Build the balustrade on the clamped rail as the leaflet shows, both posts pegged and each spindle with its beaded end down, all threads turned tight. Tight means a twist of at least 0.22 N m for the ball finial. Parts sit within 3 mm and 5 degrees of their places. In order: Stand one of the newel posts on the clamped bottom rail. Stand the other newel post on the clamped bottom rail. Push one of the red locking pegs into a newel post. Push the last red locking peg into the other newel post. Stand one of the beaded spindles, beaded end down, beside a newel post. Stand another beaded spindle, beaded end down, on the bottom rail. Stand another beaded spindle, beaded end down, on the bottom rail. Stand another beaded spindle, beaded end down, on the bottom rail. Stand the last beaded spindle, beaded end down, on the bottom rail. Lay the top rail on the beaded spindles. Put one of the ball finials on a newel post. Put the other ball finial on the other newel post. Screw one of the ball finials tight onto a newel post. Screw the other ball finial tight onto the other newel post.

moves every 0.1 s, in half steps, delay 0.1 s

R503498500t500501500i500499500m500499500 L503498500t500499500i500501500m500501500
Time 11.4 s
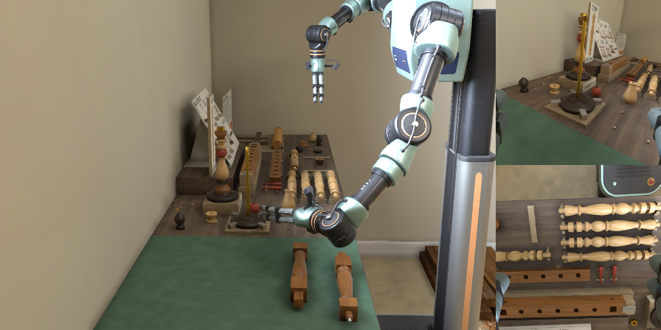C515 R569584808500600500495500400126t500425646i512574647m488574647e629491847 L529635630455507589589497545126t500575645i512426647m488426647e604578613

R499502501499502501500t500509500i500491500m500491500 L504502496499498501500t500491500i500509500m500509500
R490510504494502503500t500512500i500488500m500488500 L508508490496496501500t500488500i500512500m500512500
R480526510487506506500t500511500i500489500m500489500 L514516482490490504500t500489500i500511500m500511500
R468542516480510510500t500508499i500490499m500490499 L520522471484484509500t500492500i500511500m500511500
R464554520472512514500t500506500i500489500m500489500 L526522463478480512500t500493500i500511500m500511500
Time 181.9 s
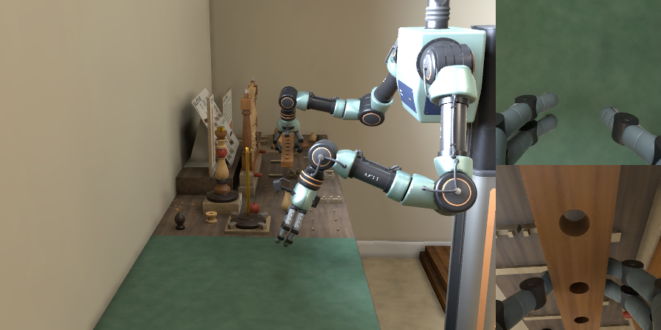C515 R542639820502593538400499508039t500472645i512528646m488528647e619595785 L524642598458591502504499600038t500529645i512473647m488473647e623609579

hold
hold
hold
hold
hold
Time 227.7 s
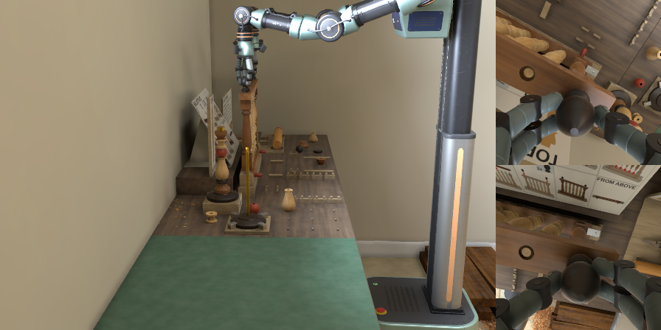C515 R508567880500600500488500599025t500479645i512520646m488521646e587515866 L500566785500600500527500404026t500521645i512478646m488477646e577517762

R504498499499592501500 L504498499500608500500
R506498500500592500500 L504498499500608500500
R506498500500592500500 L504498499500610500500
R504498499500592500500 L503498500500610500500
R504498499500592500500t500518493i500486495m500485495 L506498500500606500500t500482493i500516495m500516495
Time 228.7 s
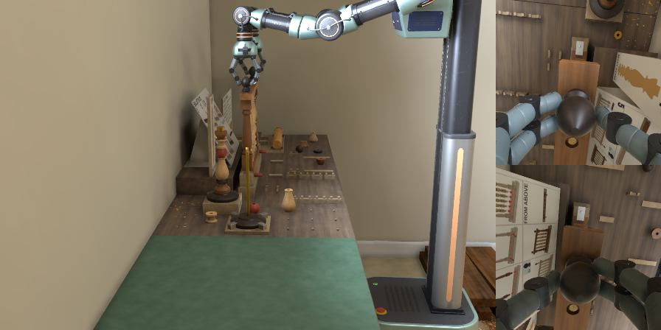C515 R508567880500600500600500509029t500476645i512522646m488523646e587514866 L500567786501600500400501505030t500523645i512476647m488476646e576516762

R506496497500492500500t500495500i500505500m500505500 L506496497500492500500t500506500i500495500m500495500
R506496497500452500500i500505500 L506496497500454500500t500505500i500497500m500498500
R504494496500412500500 L506496497500412500500m500499500
R506494495500394500500 L504496496500394500500
R507496496499390501500 L504498496500390500500
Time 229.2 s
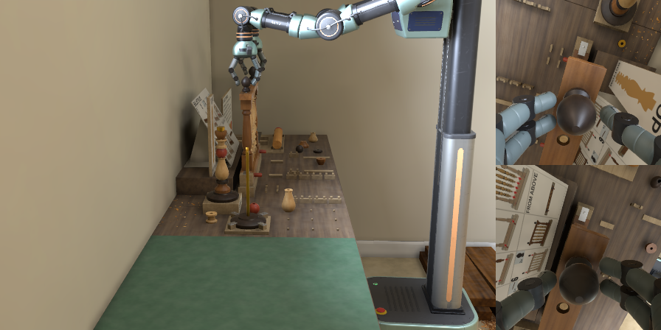C515 R508567880501600500592499539040t500471645i512528646m488528647e586514866 L500566786501600500404501473040t500529645i512471647m488472646e576516762

R509498498499390501500 L506498497500390500500
R506494497501388501500 L507496499500388500500
R506494497501390501500 L507496499500390500500
R506496497500390500500 L506498497500390500500
R506496497500388500500 L506498497500390500500
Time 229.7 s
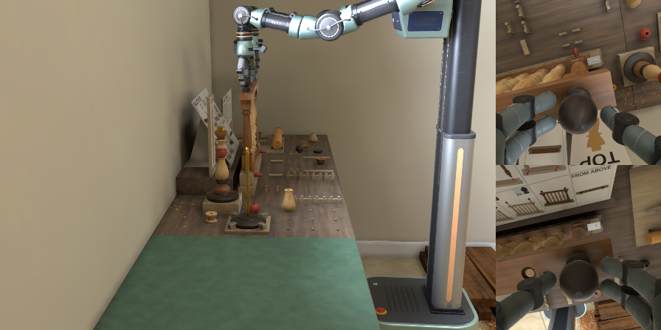C515 R508566880500600500513500599041t500470645i512528646m488528647e587515866 L500566786501600500474501404040t500529645i512471647m488472646e576516761

R506494497501392501500 L506496497499392501500
R506494497500390500500 L504496499499388501500
R507496499500390500500 L506498500501390501500
R507496499500388500500 L507498499501388501500
R507496499500392500500 L506498497500392500500
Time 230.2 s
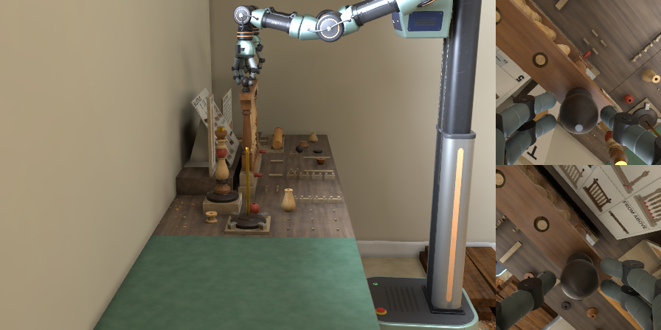C515 R508566880500600500421500561041t500470645i512528646m488528647e587515866 L501566786500600500570501429040t500529645i512471647m488472646e577518762

R504496499500390500500 L504496499500390500500
R504498499500390500500 L504498499500392500500
R504498499501392501500 L504498499500392500500
R506496500501390501500 L504496499500388500500
R506498500500390500500 L504496499500390500500
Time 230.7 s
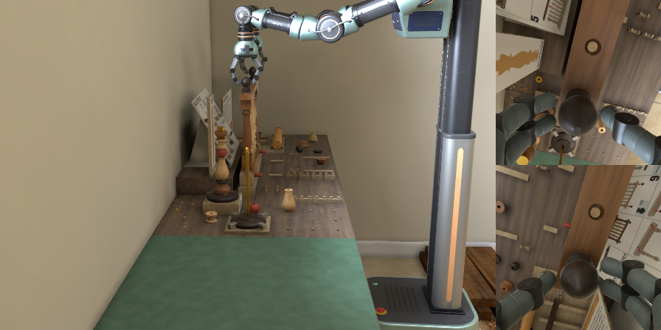C515 R508566880500600500407500463041t500470645i512528646m488528647e587515866 L501566786500600500597500524040t500529645i512471647m488472646e577518762

R504498499500390500500 L504498499500390500500
R504496499500392500500 L504498499500392500500
R503496497500390500500 L503498497500390500500
R504496499501388501500 L503498497499388501500
R504498499501390501500 L503498497499390501500
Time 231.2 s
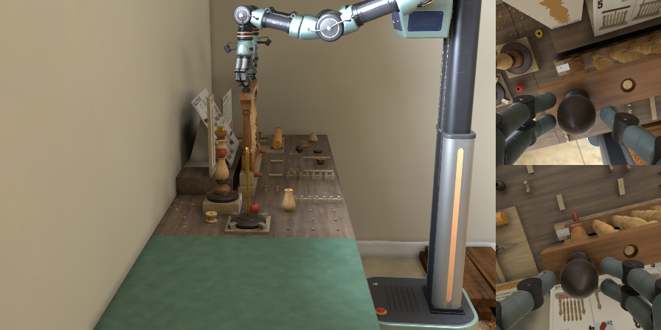C515 R508566880501600500484500401041t500470645i512528646m488528647e587514866 L501566786500600500529500596040t500529645i512471647m488472646e577517762

R506498497500390500500 L504498499501390501500
R504496496500390500500t500504500i500497500m500496500 L504496499501392501500t500496500i500504500m500504500
R504496496501388501500i500496500m500495500 L503498497500390500500t500495500i500505500m500505500
R503496497501400501500t500504500m500495500 L503498497500398500500i500505500
R504498499500438500500t500504500i500496500m500495500 L504498496500436500500t500495500i500505500m500505500
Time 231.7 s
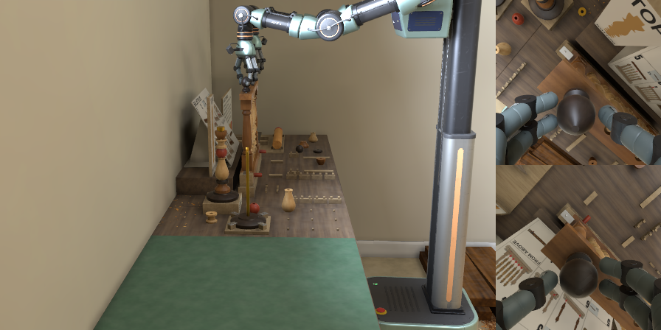C515 R508566880500600500578500437036t500473645i512526646m488526647e587515866 L500566786500600500432500573035t500527645i512474647m488474646e576516762

R504498499500476500500t500504500i500496500m500495500 Lt500495500i500505500m500499500
Rt500504500i500496500m500495500 Lt500499500i500501500m500501500
Rt500501500i500501500m500499500 L504496499500500500500t500491497i500507498m500508498
Rt500510497i500494498m500493497 Lt500482493i500514495m500516495
Rt500519493i500486496m500485495 L504498499
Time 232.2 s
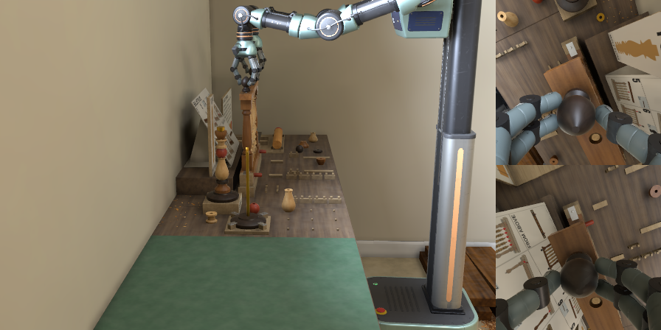C515 R508566880500600500592500461030t500476646i512523646m488522647e586514866 L500566786500600500414501551029t500523646i512477647m488476647e576516762

R507498499500508500500t500525489i500481493m500480492 L504496499500508500500t500482493i500515495m500515495
R507498499500546500500i500482494 L507496499500546500500t500482493i500515495
R507498499500588500500t500524490i500481494m500480493 L507496499500588500500t500481493i500516495m500515495
R507496499500606500500t500524490 L507496499500606500500m500516495
R507498499500610500500 L506496497501608501500t500480492
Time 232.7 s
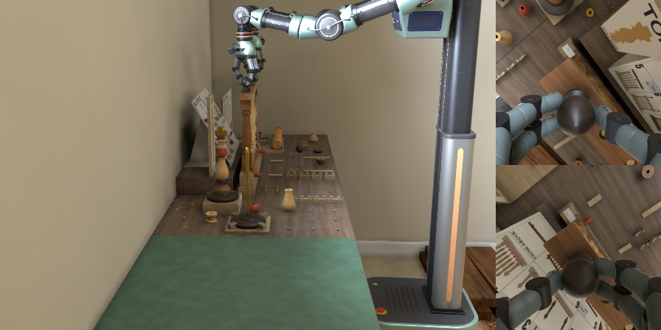C515 R508566880500600500574500433026t500478645i512522646m488521646e587515866 L500566786501600499436501577027t500522645i512478646m488478646e576516762

R506498500500612500500 L506496497501610501500i500517495m500517495
R507498499500612500500 L506496497500612500500i500517494
R506498497500610500500 L506496497499612501500t500478491i500518494m500518494
R506498497500610500500 L506496497500610500500t500476490i500519493m500519493
R506498497500610500500 L506496497500610500500
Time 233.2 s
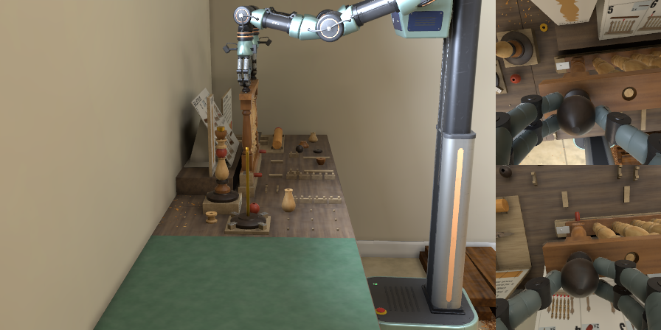C515 R508566880500600500480500402026t500478645i512522646m488521646e587515866 L501566786500600500533501594026t500522645i512478646m488478646e577517762

R507498496500610500500 L504496496500610500500t500476489i500520493m500520493
R507498496500612500500 L504496496500612500500
R506498497500608500500 L503496497501608501500
R506498497500610500500 L503496497501610501500
R504498496500610500500 L504496496500610500500
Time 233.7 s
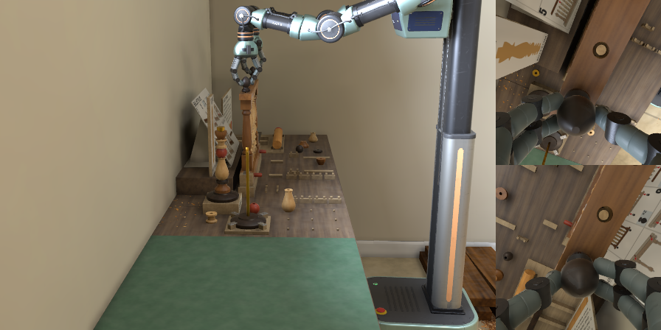C515 R508566880500600500405500468026t500478645i512522646m488521646e587515866 L501566786500600500598500519026t500522645i512479646m488478646e577518762

R504498496500612500500 L503496497500612500500
R506498497500610500500 L503496497500610500500
R506498497500612500500 L504496499500612500500
R504498499500610500500 L504496499500610500500
R504498499500610500500 L504496499501610501500
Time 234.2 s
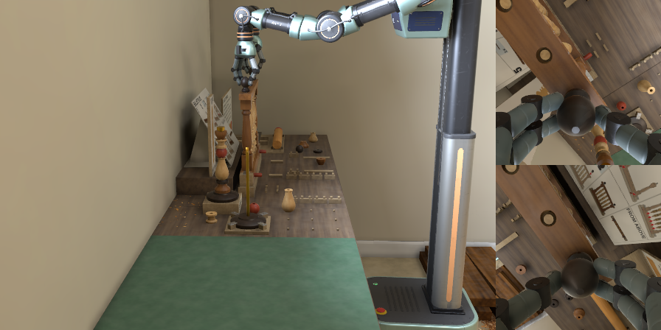C515 R508566879500600500424500565026t500478645i512522646m488521646e587516866 L501566786500600500566500425026t500522645i512479646m488478646e577517762

R506498497500610500500 L504496499501610501500
R506498497500612500500 L504496499500612500500
R504498499499610501500 L504496499500610500500
R504498499499610501500 L504496499500610500500
R504498499500610500500 L504496499500610500500
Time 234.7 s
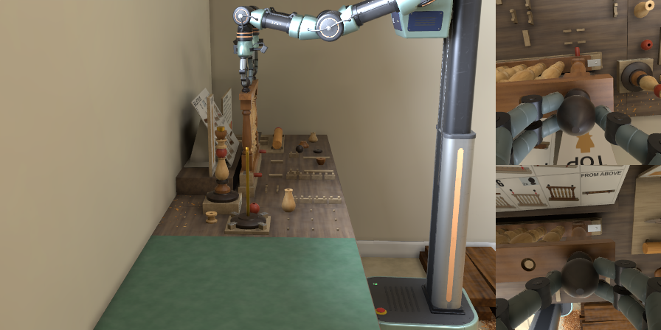C515 R508566879500600500518500598026t500478645i512522646m488521646e587516866 L500566786501600500469501405026t500522645i512479646m488478646e576517761

R504498499500610500500 L504496499500610500500
R504498499500610500500t500518493i500486495m500485495 L504496499500610500500t500481493i500515495m500515495
R503498500500610500500t500506498i500495499m500495499 L504496499500610500500t500494498i500505499m500505499
R503498500500604500500t500499500i500501500m500501500 L504496499500604500500t500501500i500499500m500499500
R506498500499566501500t500498500i500502500m500502500 L504496499500566500500t500502500i500498500m500498500
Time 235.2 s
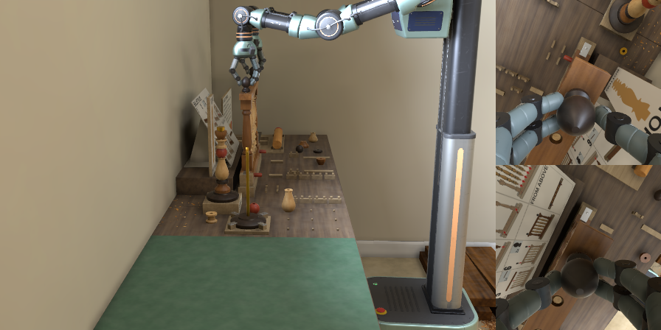C515 R508566879500600500594499535027t500477645i512522646m488521646e587514866 L500566786501600500403501478027t500522645i512478647m488478647e576516762

Rt500497500i500503500m500503500 Lt500503500i500497500m500497500
Rt500497500i500504500m500504500 Lt500504500i500496500m500496500
R504496499500492500500t500495500i500505500m500505500 L506498497501492501500t500505500i500495500m500496500
R506496497500454500500t500497500i500503500 L506498497501454501500i500497500
R506496497501412501500i500502500 L507500496500412500500
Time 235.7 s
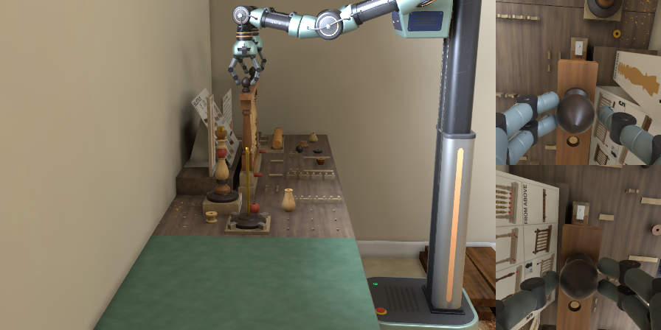C515 R508566880500600500600500509037t500473645i512527646m488526647e587515866 L500566786500600500400500505037t500528645i512473647m488473647e576516762

R506498497501392501500 L506498497500392500500
R504496496500392500500 L506498497500392500500
R506496497500392500500 L506498497500392500500
R506496497501390501500 L504498496500390500500
R506498497501388501500 L506498497500388500500
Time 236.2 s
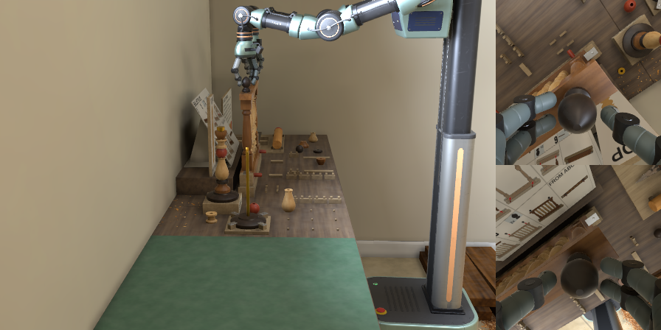C515 R508566879500600500553500585040t500471645i512528646m488528647e587515866 L500566786500600500437500423041t500530645i512472647m488471647e576516762

R506498497500388500500 L506496497500388500500
R507498499500388500500 L506498497500388500500
R506496500500388500500 L506498497501388501500
R507498499500390500500 L507498499501390501500
R507498499501392501500 L506498500500392500500
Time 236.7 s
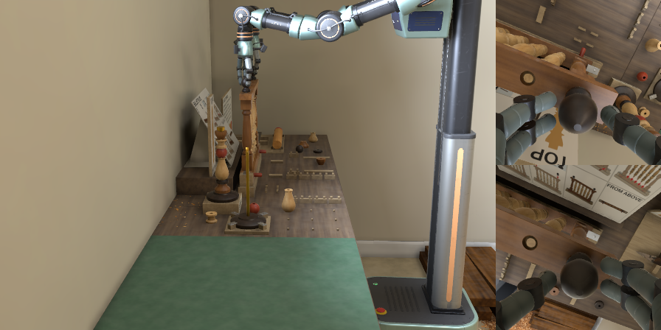C515 R508566879500600500452500588040t500471645i512528646m488528647e587515866 L501566786500600500536500407041t500530645i512472647m488471647e577517761

R506498500501390501500 L504496499500390500500
R504496499500388500500 L504496499500388500500
R504496499500390500500 L504498499500390500500
R506498500500390500500 L504498499500390500500
R506498500500390500500 L504498499500390500500
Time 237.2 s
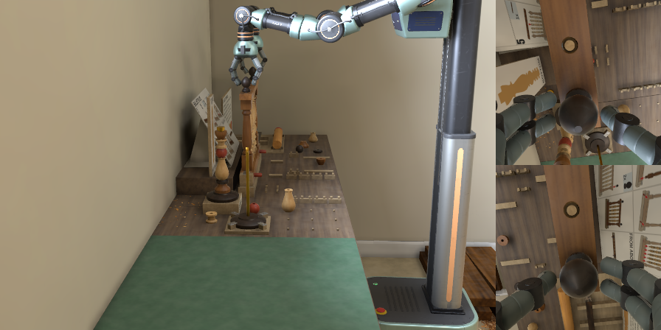C515 R508566880500600500400500504040t500471645i512528646m488528647e587515866 L501566786500600500599500483041t500530645i512472647m488471647e577518762

R504496499501390501500 L504498499500390500500
R504496499501388501500 L504496499500388500500
R506498497500390500500 L504498499500390500500
R506498497500390500500 L504498499499390501500
R504496499501390501500 L504498499499390501500
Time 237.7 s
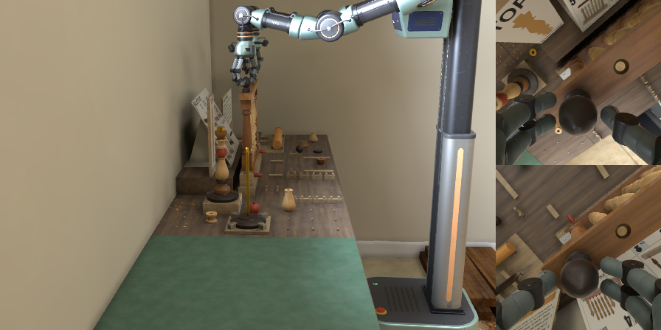C515 R508566880500600500445500416040t500471645i512528646m488528647e587515866 L501566786500600500565500576041t500530645i512472647m488471647e577517762

R504496499501392501500 L504498499501392501500
R503498497500388500500 L503498497501388501500
R503498497500388500500 L504498496500388500500
R503496497501390501500t500503500i500496500m500496500 L503496497500392500500t500496501i500505500m500505500
R506496497501392501500t500504500m500495500 L503496497500392500500i500506500
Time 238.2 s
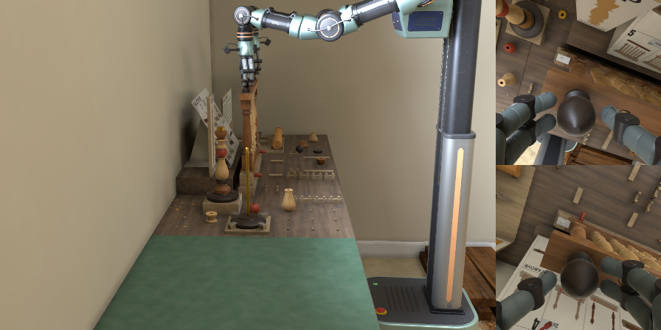C515 R508566880500600500546499411040t500471645i512528646m488528647e587514866 L500566786500600500467500594041t500530645i512472647m488471647e577517762

R506496497500400500500t500504500i500496500m500495500 L506498497500398500500t500495500i500506500m500505500
R504498499500434500500t500504500i500496500m500495500 L506498497500434500500t500494500i500506500m500506500
Rt500504500i500496500m500495500 Lt500494500i500506500m500501500
Rt500501500i500496500m500498500 L504496499500496500500t500498499i500502499m500501499
Rt500504499i500497499m500496499 Lt500490496i500509497m500508497
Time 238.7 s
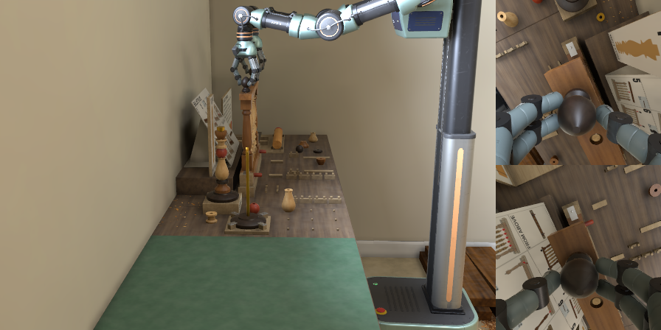C515 R508566880500600500592500461030t500476645i512523646m488522647e586514866 L500566786500600500414501551029t500524646i512478648m488476647e576516762

Rt500514495i500490497m500489496 Lt500481492i500516494m500516495
R506498497500508500500t500523490i500483494m500482493 L504496499500508500500
R507496499500546500500t500525490i500482494m500481493 L504496499500546500500
R507496499500586500500t500524490i500481494m500480493 L506496497501588501500t500481493i500516495
R507496499500606500500 L507496499501608501500m500515496
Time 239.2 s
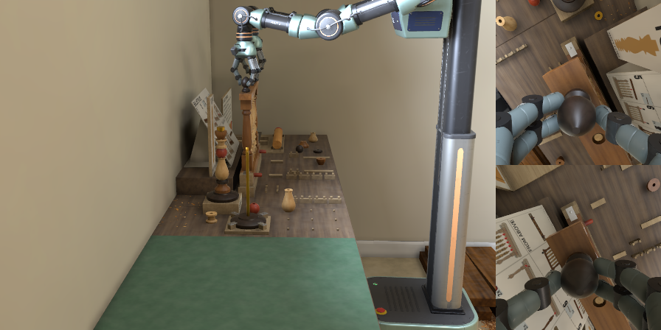C515 R508566880500600500585499448027t500478644i512522646m488521646e587514866 L500567786501600499422501563027t500522645i512479647m488478646e576516762

R507496499500610500500 L507496499500610500500i500516494m500515495
R507496499500610500500i500482493 L507496499500610500500t500479492i500517494m500516495
R507496499500612500500 L506496497500612500500t500479491m500517494
R506496497500610500500 L506496497501610501500t500477490i500519493m500518494
R506496497500610500500 L506496497501610501500t500476489i500520492m500519493
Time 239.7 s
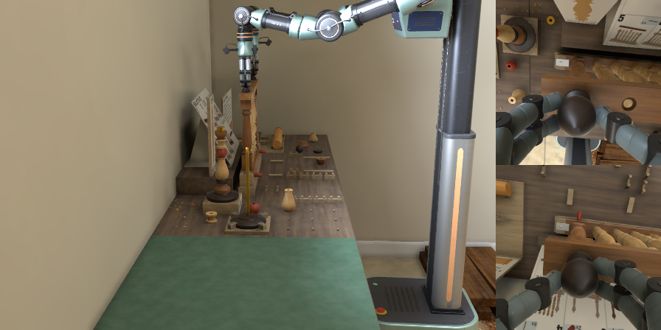C515 R508566880500600500500500400026t500478644i512521646m488521646e587515866 L500567786500600499514500599026t500522645i512479647m488478646e577517762

R507496496500610500500 L506496497500610500500
R507496496500612500500 L506496497500612500500t500475489
R506496497500610500500 L506494497501610501500
R506496497500610500500 L506494495501610501500
R507496496500612500500 L504494496500612500500
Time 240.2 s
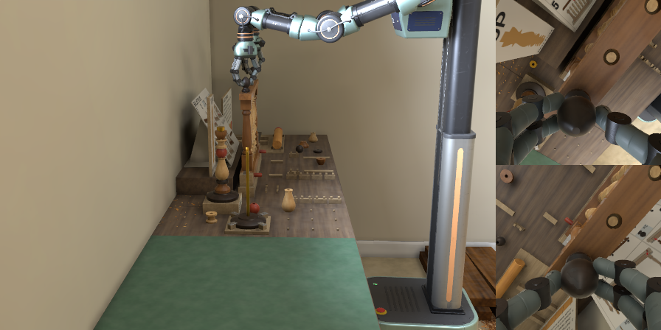C515 R508566880500600500414500449026t500478644i512521646m488521646e587516866 L501567786500600500592500540026t500522645i512479647m488478646e577518762

R507496496500612500500 L504496496500612500500
R506496497500610500500 L504496496501610501500
R506496497500612500500 L504494496501612501500
R506496497500610500500 L503494497500610500500
R506496497500608500500 L504494499500610500500
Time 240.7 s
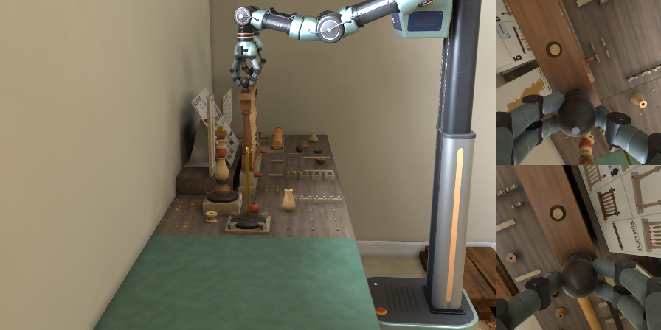C515 R508566880500600500413500549026t500478644i512521646m488521646e587516866 L501567786500600501580500440026t500522645i512479647m488478646e577518761

R504496499500610500500 L504496499500612500500
R504496499499610501500 L506496497501610501500
R506496497499612501500 L506494497501612501500
R506496497500610500500 L504496499500610500500
R504496499500610500500 L504496499500610500500
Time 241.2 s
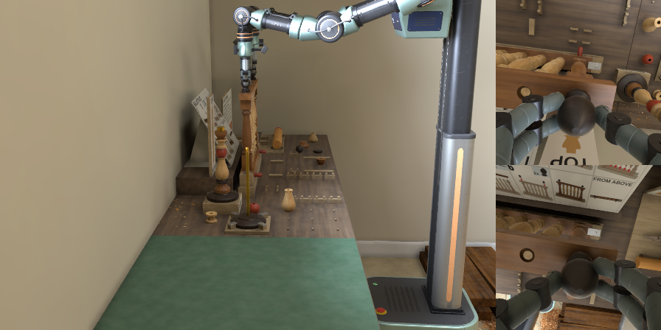C515 R508566879500600500497500600026t500478645i512521646m488521646e587516866 L500567785500600501489501401026t500522645i512479647m488478646e577517761

R504496499500610500500 L504494499500610500500
R504496499500610500500 L504496499500610500500
R504496499499610501500t500518493i500486495m500485495 L506496500500610500500t500481493i500516494m500515495
R504496499499610501500t500506498i500495499m500495499 L507494499501610501500t500494498i500506499m500505499
R506496500500602500500t500499500i500501500m500501500 L507494499501604501500t500501500i500499500m500499500
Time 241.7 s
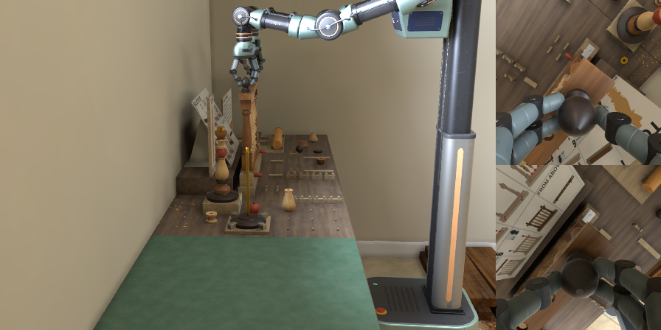C515 R508566879500600500584500554026t500478645i512521646m488521646e587515866 L500567786501600500409501459026t500522645i512479647m488478646e576516762

R504498499500566500500t500498500i500502500m500502500 L504496499500566500500t500502500i500498500m500498500
R506498497t500497500i500503500m500503500 Lt500502500i500497500m500497500
Rt500496500i500504500m500504500 Lt500503500i500496500m500496500
R504498499500492500500 L506498497500492500500t500505500i500494499m500495500
R504498499500454500500i500503500m500503500 L506498497500454500500t500504500i500496499
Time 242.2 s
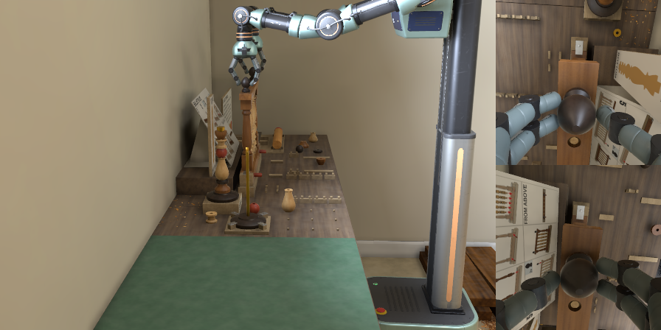C515 R508566880500600500600500507034t500474645i512525646m488524647e587515866 L500566786501600500400501507034t500526645i512475647m488475647e576515762

R506496497500412500500m500502500 L504498496500412500500t500502500m500498500
R507496496501392501500t500499500m500502500 L504498496500392500500
R506496497501390501500i500501500 L507498496500390500500
R507498499500390500500 L507498496500390500500
R507496499500388500500 L506496497500388500500
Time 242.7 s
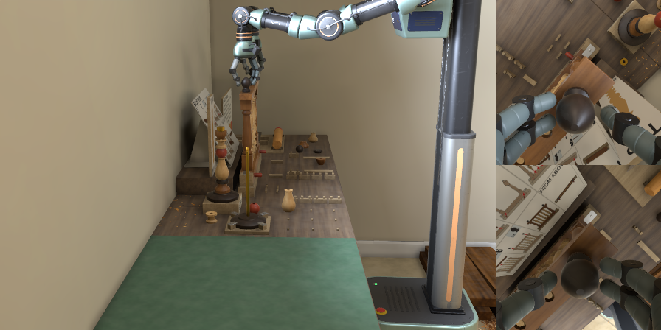C515 R508566879500600500569500573040t500471645i512528646m488528647e587515866 L500567786501600500422501437041t500529645i512471646m488471647e576516761

R506498497500390500500 L506498497500390500500
R506498497500388500500 L507498499500388500500
R506496497500390500500 L507498499500392500500
R507496499501388501500 L504498499500388500500
R506498500501390501500 L504498499500390500500
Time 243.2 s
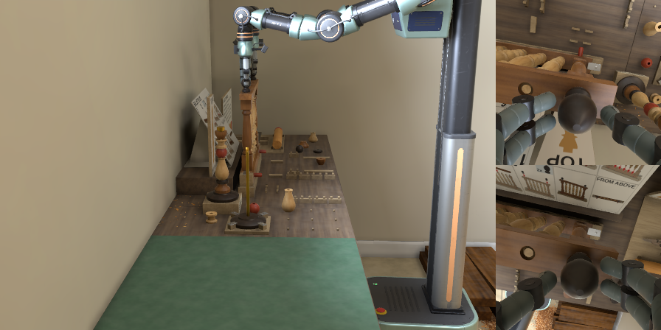C515 R508566879500600500471500596040t500471645i512528646m488528647e587515866 L501566786500600501515501401041t500529645i512471646m488471647e577517761

R506498500500390500500 L506496497500390500500
R506496500500390500500 L507498499500390500500
R507498499500392500500 L506498500500390500500
R506498497500388500500 L504498499500388500500
R504498499500388500500 L504496499500390500500
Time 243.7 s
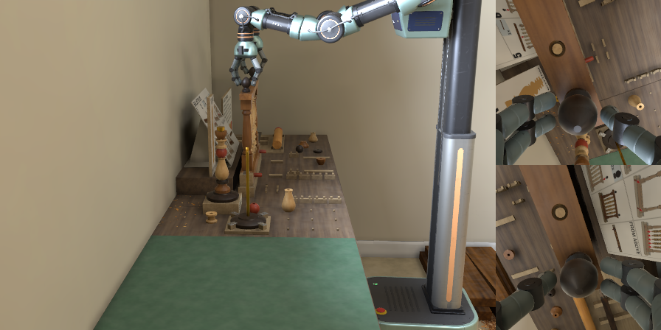C515 R508566880500600500403500525040t500471645i512528646m488528647e587516866 L501567786500600501593500462041t500529645i512471646m488471647e577518762

R504496499500390500500 L504496499499390501500
R504496499500390500500 L504498499499390501500
R504496499501388501500 L504498499500388500500
R506498500501392501500 L504498499501390501500
R504498499500392500500 L503498497501390501500
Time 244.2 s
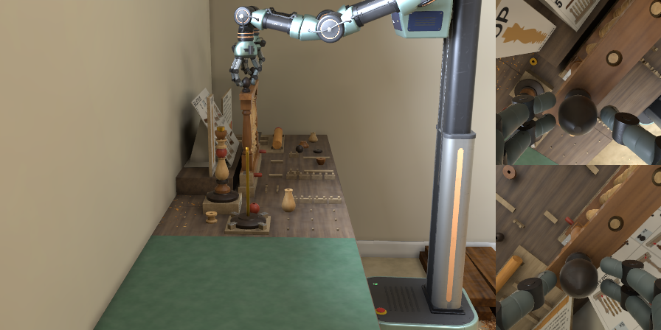C515 R508566880500600500430500428040t500471645i512528646m488528647e587515866 L501567786500600500579500561041t500529645i512471646m488471647e577517762

R504498499500388500500 L504498499500388500500
R504496499500388500500 L503496497500388500500
R504496499501388501500 L504498499500390500500
R503496497501388501500 L503498497500390500500
R504498496500388500500t500503501i500496500m500496500 L503496497500388500500t500496500i500503500m500504500
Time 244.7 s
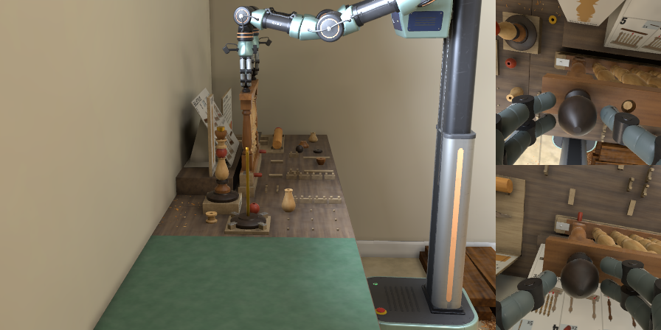C515 R508566880500600500525500403040t500471645i512528646m488528647e587515866 L501567786500600500489500599041t500529645i512471646m488471647e577517762

R504496496500390500500t500504501i500495500m500495500 L504498496500388500500t500495500i500504500m500505500
R506496497501400501500t500504500m500495500 L506498497500398500500i500504500m500505500
R506498497501436501500t500505500i500495500m500495500 L504498499500436500500t500495500i500504500m500505500
R504498499500474500500t500505500i500495500m500495500 L504496499500476500500t500495500i500504500m500505500
Rt500501500i500499500m500495500 Lt500498500i500504500m500501500
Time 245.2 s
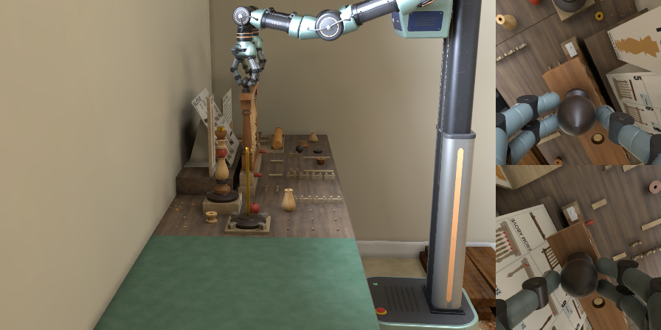C515 R508566880500600500591500459032t500475646i512524647m488523647e587515866 L500567786501600500415501553032t500524645i512475646m488476647e576516762

Rt500509497i500494498m500493498 Lt500495498i500503499m500504498
R507498499500508500500t500518492i500486495m500486495 L504498496500508500500t500486495i500510497m500512496
R507498499500548500500t500526488i500480493m500481492 L506498497500546500500t500477490i500517494m500519493
R506498500500588500500t500525489i500481493 L506496497500588500500t500475489i500518494m500520493
R507496499500608500500i500481493m500480492 L507496499501608501500i500519494m500520493
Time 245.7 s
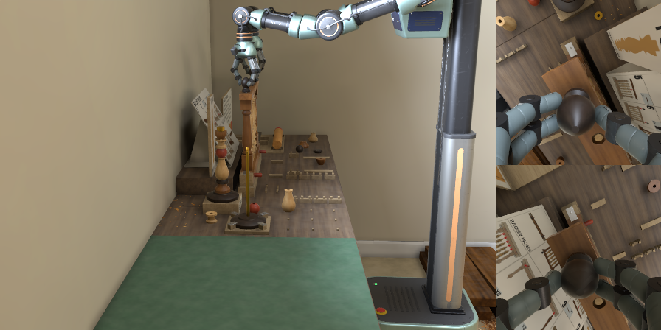C515 R508566880500600500586500449027t500478645i512521646m488521647e587515866 L500567786501600500422501563027t500522645i512477646m488478646e576516762

R507496499500610500500 L506496497501610501500
R506496497500610500500 L506496497500610500500
R506496497500612500500 L506496497500612500500
R506496497500608500500 L506496497500610500500
R506496497500610500500 L506496497501610501500
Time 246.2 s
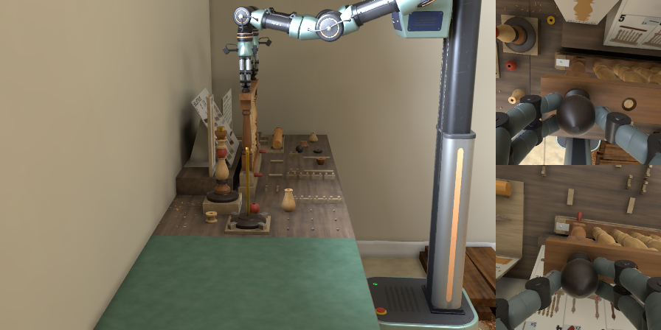C515 R508566880500600500501500400026t500478645i512521646m488521646e587515866 L501567786500600500513500599026t500522645i512478646m488478646e577517762

R506496497500610500500 L506496497501610501500
R507496496500612500500 L506496497500612500500
R507496496500612500500 L506496497500612500500
R506496497500610500500 L504496496500610500500
R506496497500610500500 L504496496500610500500
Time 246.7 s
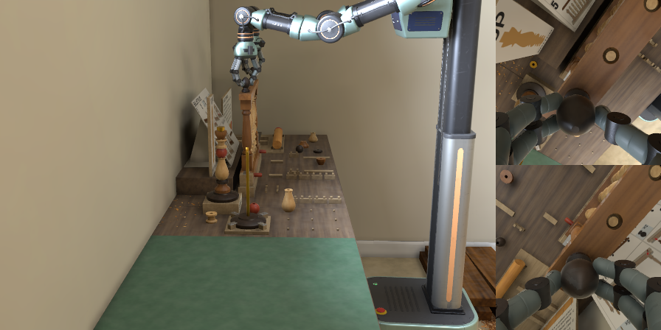C515 R508566880500600500414500449026t500478645i512521646m488521646e587516866 L501567786500600500592500538026t500522645i512478646m488478646e577518762

R506496497500610500500 L504496496500610500500
R506496497500612500500 L503496497501610501500
R504496496500612500500 L504496499501612501500
R504496496500612500500 L504496499500612500500
R506496497500610500500 L504496499500610500500
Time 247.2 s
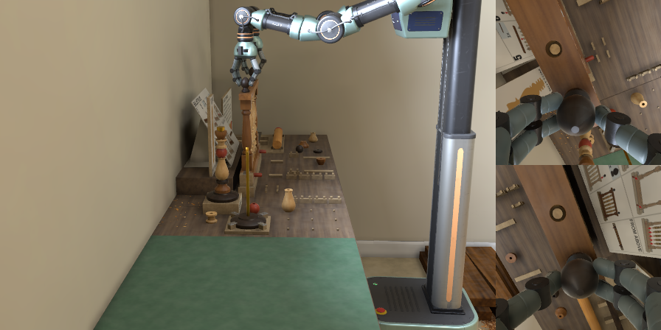C515 R508566880500600500413500549026t500478645i512521646m488521646e587516866 L501567786500600501580501440026t500522645i512478646m488478646e577518761

R506496497500610500500 L503496497500610500500
R506496497500610500500 L506496497500612500500
R504496499499610501500 L506496497500612500500
R504496499499610501500 L504496499500608500500
R504496499500612500500 L504496499501610501500
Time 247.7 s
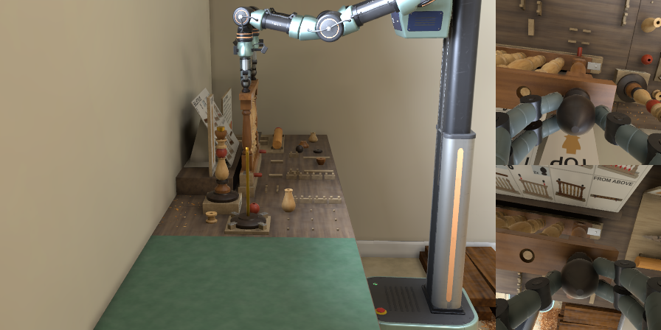C515 R508566879500600500496500600026t500478645i512521646m488521646e587516866 L500567786501600500489500401026t500522645i512478646m488478646e577517761

R504496499500610500500 L504496499501610501500
R504496499500610500500 L504496499500612500500
R504496499500610500500t500519493i500486495m500485495 L506496497500610500500t500482493i500514495m500515495
R506496500500610500500t500506498i500495499m500495499 L506496497500610500500t500494498i500505499m500505499
R506496500499604501500t500499500i500501500m500501500 L504496499500604500500t500501500i500499500m500499500
